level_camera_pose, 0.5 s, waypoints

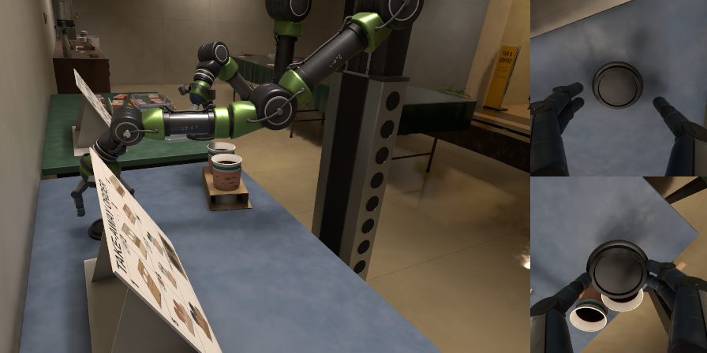R -182 335 1130, 0 100 0, 38 0 92, 74, tips 0 -46 145, 12 45 147, -12 45 147. L -368 464 801, 0 100 0, -100 0 -9, 98, tips 0 58 145, 12 -57 147, -12 -57 147. Base. Camera 520, 3 39 92, 100 -6 0
R455584533500600500538500592074t500500500i500500500m500500500 L408616450500600500400500491098t500500500i500500500m500500500 B500500500

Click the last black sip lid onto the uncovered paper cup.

R468585527501600501538499592059t500515498i500486499m500486499
